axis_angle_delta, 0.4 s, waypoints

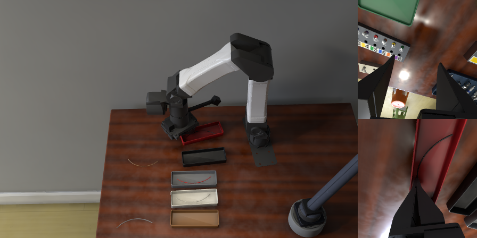R 272 -364 16, -1 2 -100, -45 89 2, 0. L 400 291 129, 3 -3 -100, -2 100 -3, 75. Camera 386 496 1235, -5 -60 -80, -99 15 -5

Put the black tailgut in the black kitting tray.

right position: 1.0 -0.2 2.7; rotation: -0.18 -0.98 0.00 7.5
left position: 0.0 0.0 0.0
